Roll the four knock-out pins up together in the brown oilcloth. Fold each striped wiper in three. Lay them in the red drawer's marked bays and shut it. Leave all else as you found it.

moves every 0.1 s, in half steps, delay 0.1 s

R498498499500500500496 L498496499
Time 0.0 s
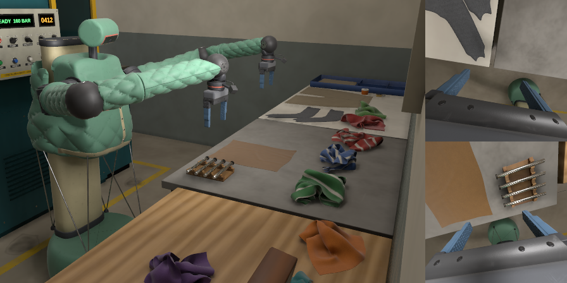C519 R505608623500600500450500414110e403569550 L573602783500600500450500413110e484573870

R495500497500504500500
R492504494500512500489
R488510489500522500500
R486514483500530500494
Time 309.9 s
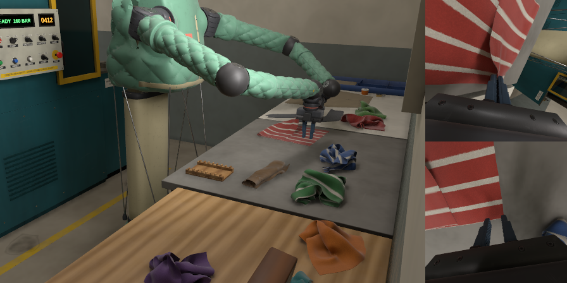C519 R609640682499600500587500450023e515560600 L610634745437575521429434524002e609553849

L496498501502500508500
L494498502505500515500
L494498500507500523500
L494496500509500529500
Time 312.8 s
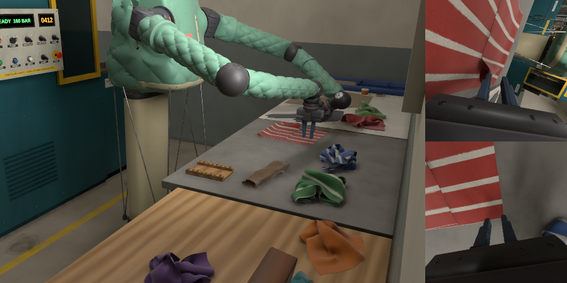C519 R609640682499600500587501450023e515560600 L613635742418552522449415514022e611560839

L511520480496490487503
L508516485498492488500
L503510491500494492500
L501502496
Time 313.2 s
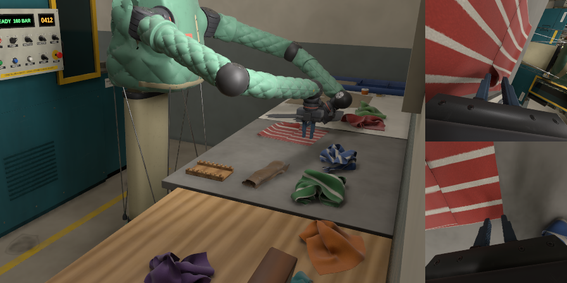C519 R609640682499600500587500450023e515560600 L616639738422561515441420512025e611560839

hold
hold
L498498499
L496498499
L490496503
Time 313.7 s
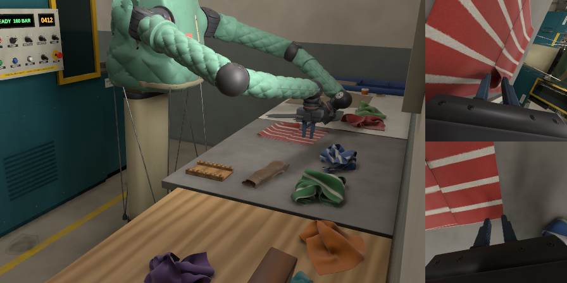C519 R609640682499600500587500450023e515560600 L617640738423562514439421511025e611560839

L485496505500500500497
L481496508
L479498506
L481500506
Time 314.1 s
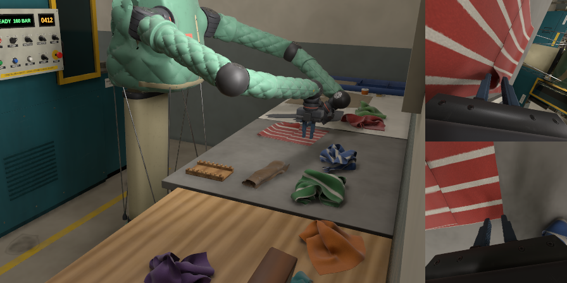C519 R609640682499600500587500450023e515560600 L614640739423562514439421511021e611560840

L482504503
L484506501
L484508501
L488504502
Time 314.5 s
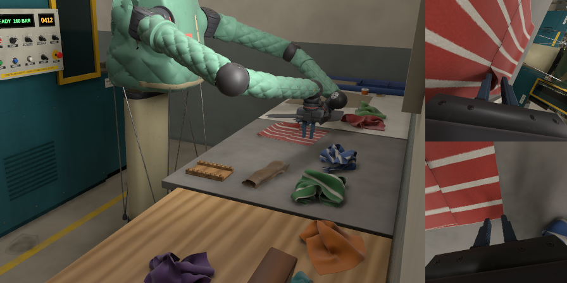C519 R609640682499600500587500450023e515560600 L611641740423562514439421511022e610560842

hold
hold
hold
L498496499499500498491
hold
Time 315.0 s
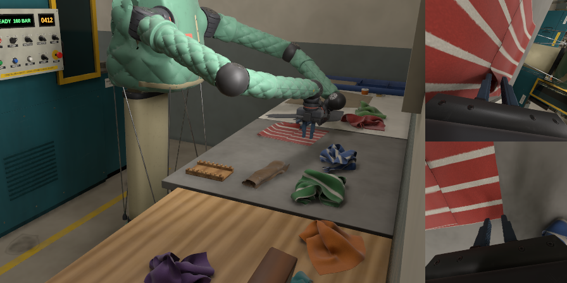C519 R609640682499600500587500450023e515560600 L610642740423562514439422512022e610561843

L498496499500500500500
hold
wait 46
L498496501500500500494
hold
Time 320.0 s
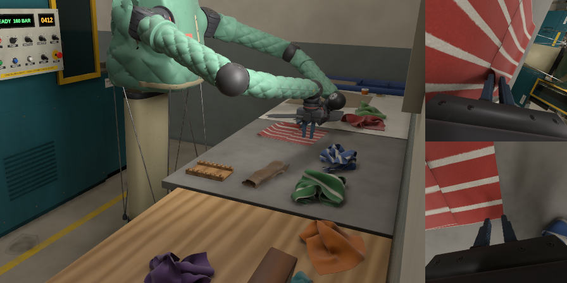C519 R609640682499600500587500450023e515560600 L610642740423562514439421512013e610561842

hold
L498498499500500500504
L498498499500500500495
hold
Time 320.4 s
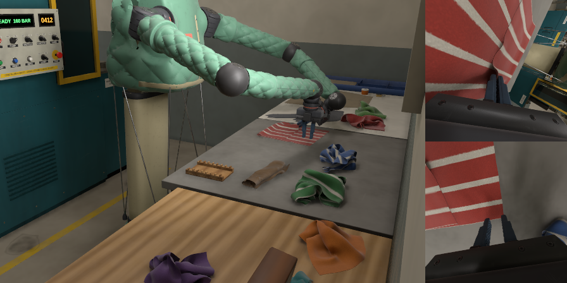C519 R609640682499600500587500450023e515560600 L610642740423562514439421512004e610561842

hold
hold
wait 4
L494490502499504498500
L491484505499508498500
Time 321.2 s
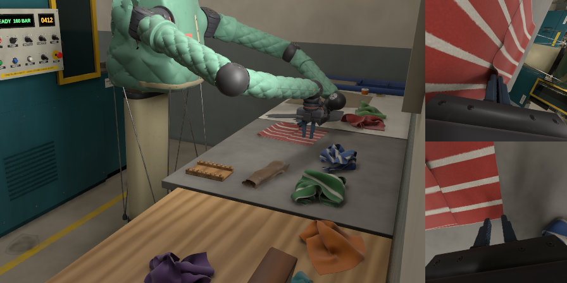C519 R609640682499600500587500450023e515560600 L610642740423562514439421512003e610561842

L489478505499512498500
L487474506499514498500e510488484
L487470506501516496500
L488470508501516496500
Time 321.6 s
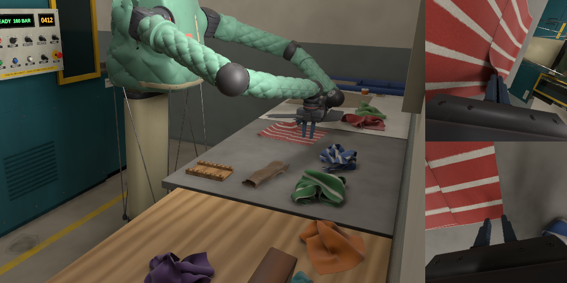C519 R609640682499600500587501450023e515560600 L608637741426564521439423518003e611557843

L489478505499514498500
L493484504499508498500
L494490502500504500500
L496494501500502500500
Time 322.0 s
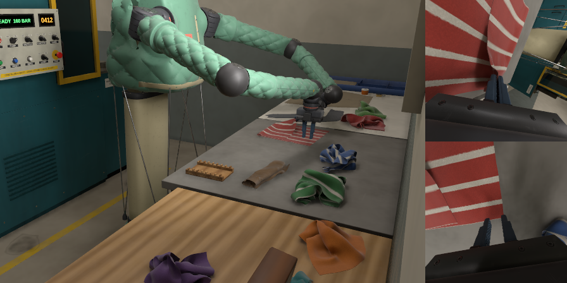C519 R609640682499600500587500450023e515560600 L607634742428565526439424522003e611556842

hold
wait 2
L502500499
L506504498
L510508499
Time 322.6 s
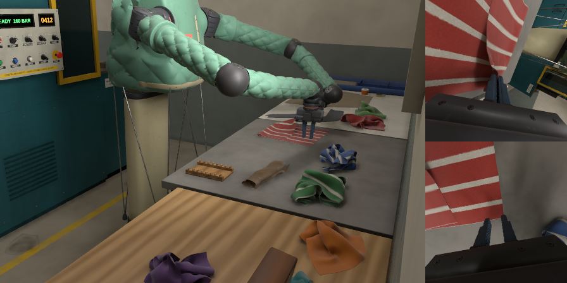C519 R609640682499600500587500450023e515560600 L607635742428565527440424523003e611556842

L512512498
L504514499
L494516500
L484514501
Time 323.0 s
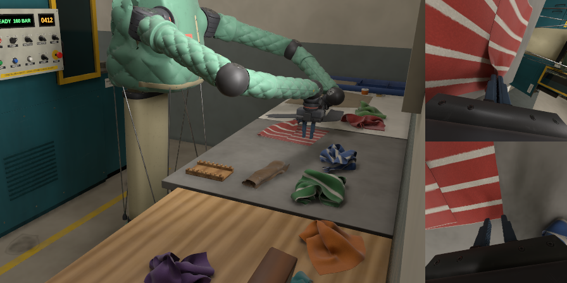C519 R609640682499600500587501450023e515560600 L609637742428564526440424523003e611557841

L479512500
L477510501499500498500
L477510501
L477508501499500498500
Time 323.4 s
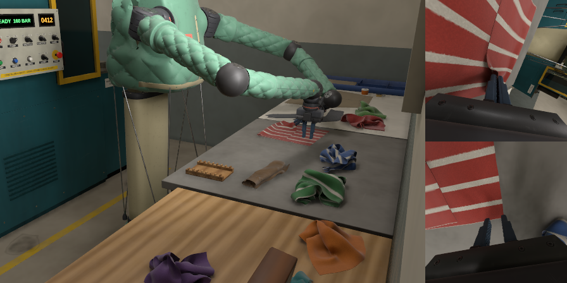C519 R609640682499600500587500450023e515560600 L606641743429565526439424523003e611559842

L477508499499500496500
L477506499
L477506501498500499500
L481504500499500498500
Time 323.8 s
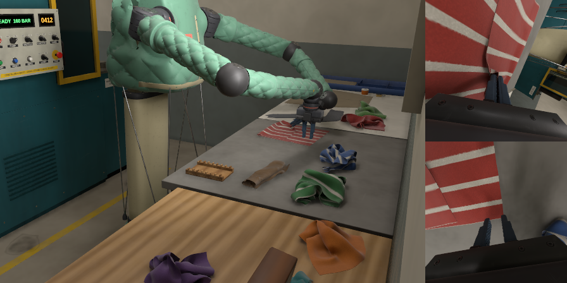C519 R609640682499600500587500450023e515560600 L601643742430566526438425523003e610560843

L485502500499500498500
hold
hold
hold
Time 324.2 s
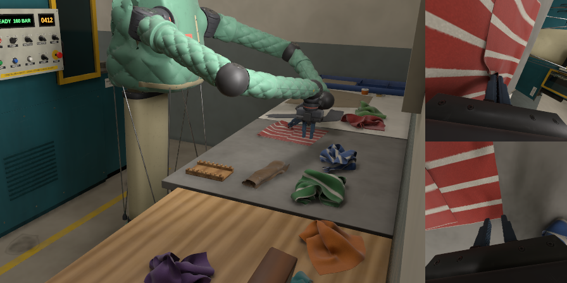C519 R609640682499600500587500450023e515560600 L599644743430567526437426524003e610561844

L504496499
L512494498
L520490498e509494481
L525490499
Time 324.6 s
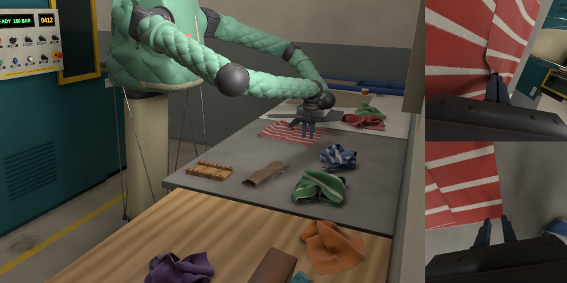C519 R609640682499600500587500450023e515560600 L602643742430567526437426524003e610560843

L529490497
L528494496499502498500
L527494494499504498500
L525498494500506500500
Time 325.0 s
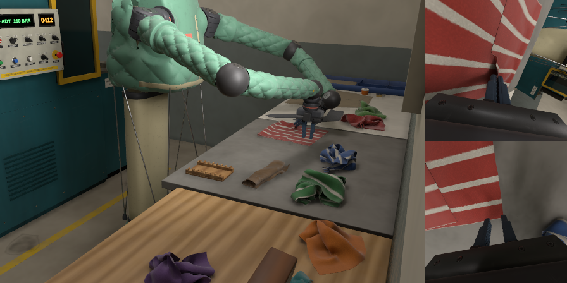C519 R609640682499600500587500450023e515560600 L608642742431567526437426525003e611559841

L522498495
L514498498
L506498498499502498500
hold
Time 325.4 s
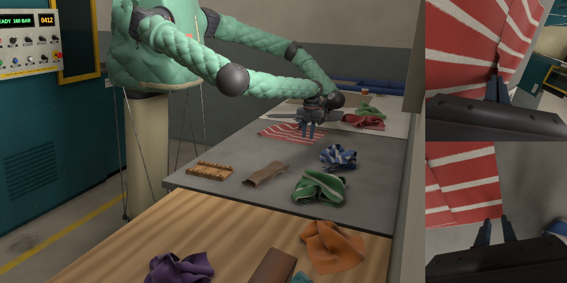C519 R609640682499600500587501450023e515560600 L612643741431567528438426526003e612559838

hold
hold
L500496500500500500510
L501494498500500500512
L501492498
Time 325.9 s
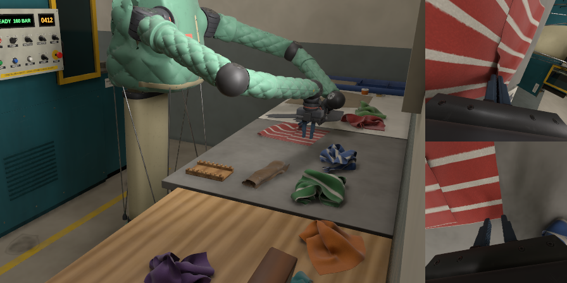C519 R609640682499600500587500450023e515560600 L612643741432567528438426526014e612559838

L503490497
L509488495
L512484492
L514482491
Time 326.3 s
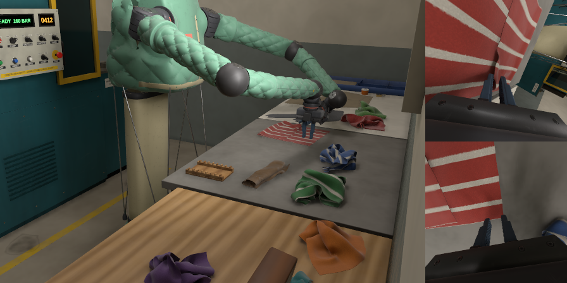C519 R609640682499600500587500450023e515560600 L614641740432567528438426526015e612559837

L514482491500500500504
L515482493
L513484494
L509488495
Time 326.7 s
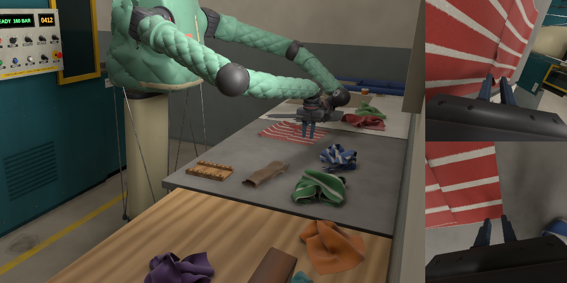C519 R609640682499600500587501450023e515560600 L617638739431567528438426526019e613558836

hold
hold
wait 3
L504496499498502492500
L513494496493504485500
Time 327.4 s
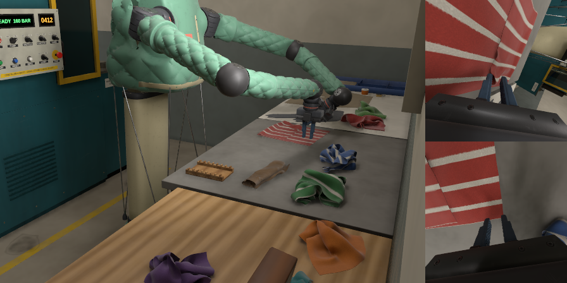C519 R609640682499600500587500450023e515560600 L618638738432568528438426527019e613557835

L523492493491506478500e506484494
L527492492487508473503e506482498
L531492491486508469500e504482501
L533492492486508469500
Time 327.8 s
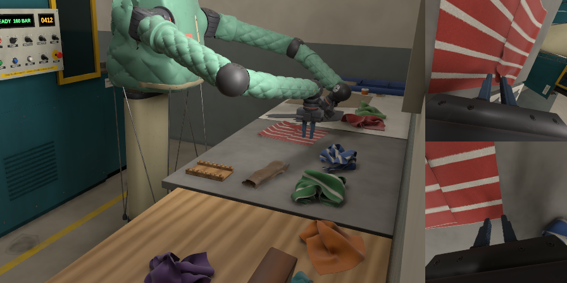C519 R609640682499600500587501450023e515560600 L624637737445580525428440535021e614553838

L533494492486508469500
L533496492485508471500
L531502491485508471500
L529504491482508470500
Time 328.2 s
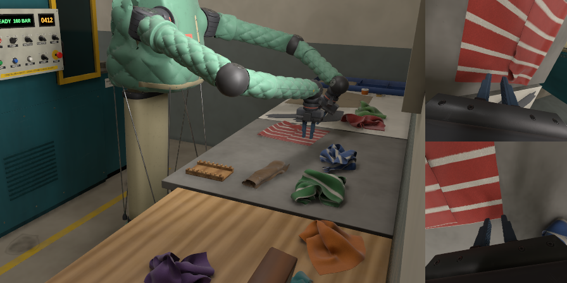C519 R609640682499600500587500450023e515560600 L630636735463591520420458543022e613550841

L529508493482508470500
L530508495483506472500
L531510492483506472500
L531510492483508472500
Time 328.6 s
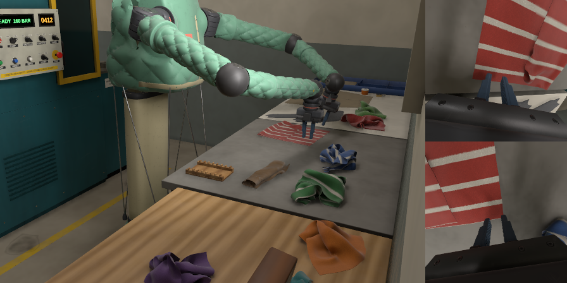C519 R609640682499600500587500450023e515560600 L638639734485599508416483552022e611550847

L523506493487506477500e497502505
L513502494491504484500
L506500498495502491500
hold
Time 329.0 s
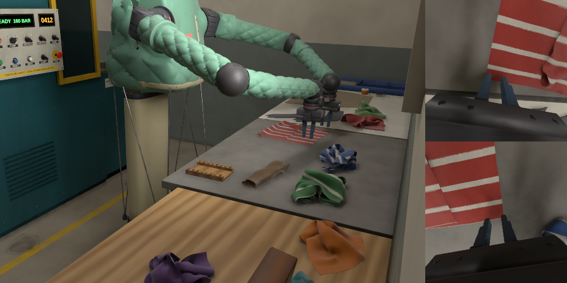C519 R609640682499600500587500450023e515560600 L642641732500600500417500556022e610549850

hold
hold
R498502499500502500500 L498500499
R498506499500504500500 L500504500500500500503
R498512501500506500500 L501510502
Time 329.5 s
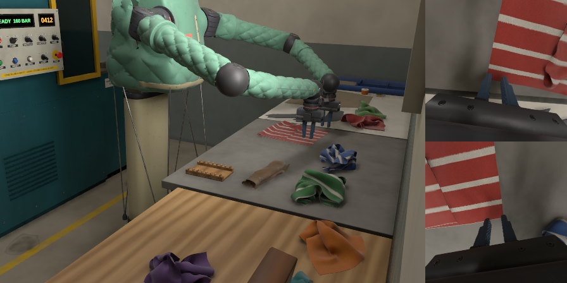C519 R609641682499600500586501449023e515561600 L643641733500600499417500556022e610550850

R498516501500506500500 L502514501
R498520499500506500500 L502516501
R498518499500506500500 L502512501
R498514499 L501508502
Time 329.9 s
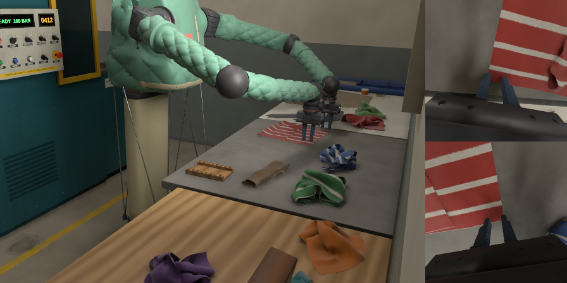C519 R609644682499600500584501446023e515562601 L644644733500600499417500556025e610551850

R498508499499504498500 L500504500
R498502499
hold
hold
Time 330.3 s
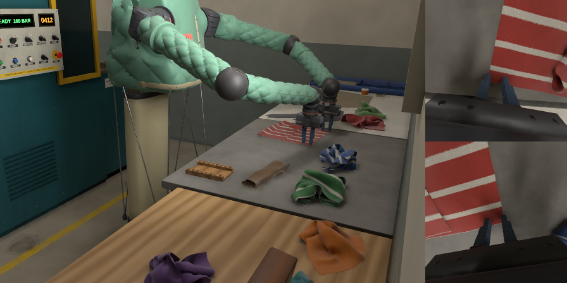C519 R609646682500600500583500444023e515564601 L644646733500600499417500556025e610551849

hold
hold
R499496498
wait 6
L498498501
hold
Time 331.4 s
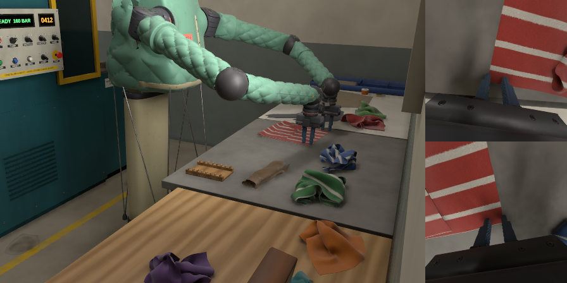C519 R609646682500600500583500444023e515564601 L644646733500600499417500556025e610551849

hold
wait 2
R498502499 L498500499
R498504501 L498502499
R496506501 L498504499500502500500
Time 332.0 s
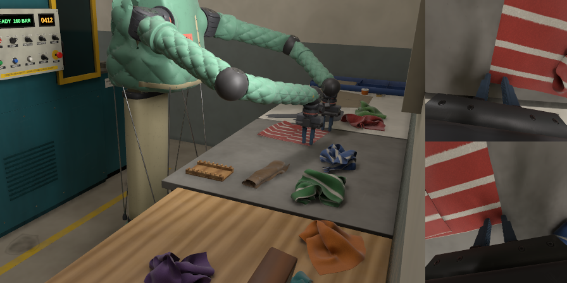C519 R609647681500600500583500444023e515564602 L644647733500600499417500556025e610552849

R496504501 L498504501
R498504499 L496504501
L496506501
R496506499 L498506499
